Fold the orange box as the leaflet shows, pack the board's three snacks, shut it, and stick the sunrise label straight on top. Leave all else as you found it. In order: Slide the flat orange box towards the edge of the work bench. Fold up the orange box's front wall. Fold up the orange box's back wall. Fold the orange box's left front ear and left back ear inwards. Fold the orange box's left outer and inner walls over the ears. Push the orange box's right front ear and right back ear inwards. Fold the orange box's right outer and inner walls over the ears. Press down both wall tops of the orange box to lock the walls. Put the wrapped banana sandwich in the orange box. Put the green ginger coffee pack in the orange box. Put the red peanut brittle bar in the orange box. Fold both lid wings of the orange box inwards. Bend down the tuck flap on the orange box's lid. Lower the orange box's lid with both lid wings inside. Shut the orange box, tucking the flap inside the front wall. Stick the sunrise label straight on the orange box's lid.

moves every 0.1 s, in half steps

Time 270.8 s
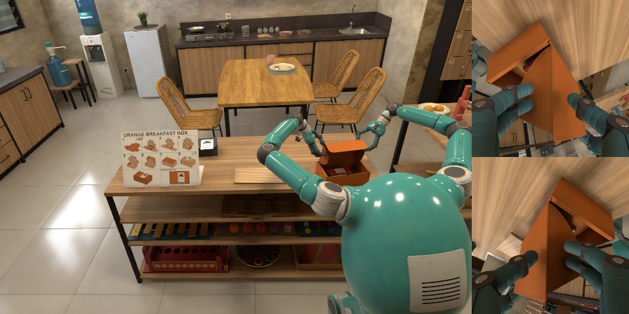C533 R645712590439578486558532425037t500473644i512527646m488528647e725669537 L594711585562578502538468587043t500531646i512471647m488470647e520674520

Rt500496501m500502500
Lm500502500
hold
hold
R503506487512502502500t500501500i500499500m500499500 L502506488512500502500t500499500i500501500m500503500
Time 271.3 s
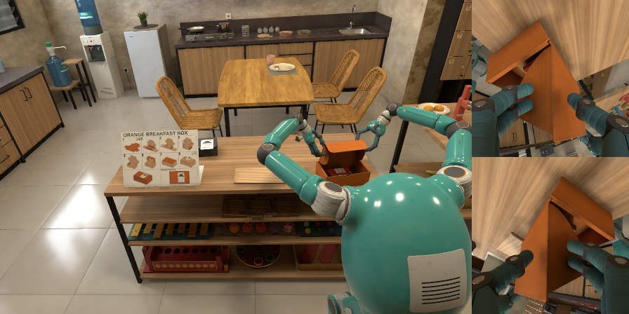C533 R645712590439578486558532425043t500469645i512529646m488531647e725669537 L594711585562578502538468587043t500531646i512471647m488470647e520674520

R506512477524502502500t500505499i500497499m500496499 L502512476523500504500
R506512471529500503500t500506499i500496499m500495499 L503512471529500503500m500503500
R503512474529500503500t500500501i500500501m500498500 L503512474529500503500
R502516478527500505500t500497501i500501501 L504516477529500503500
R504518480527500505500i500502501 L504518480529498503500
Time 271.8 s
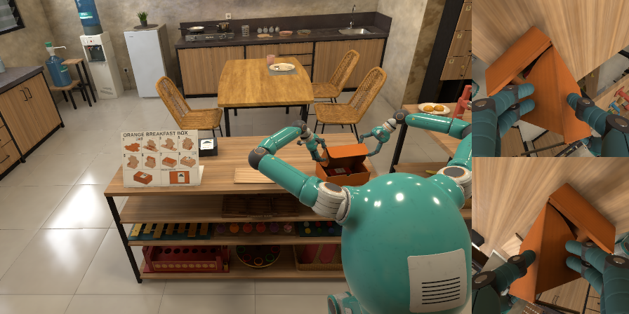C533 R647715584437577506557552436040t500472646i512528647m488528646e738668528 L595715579560577521540449576041t500530646i512471647m488472647e510673512

R504518480527500502500t500498500 L503518481529498503500
R504520480527500502500 L503518481529500503500
R501520483529500503500 L503520481529500503500
R501520483526500503500 L503518484526500503500
R500512490516500503500 L500510490514500502500m500500499
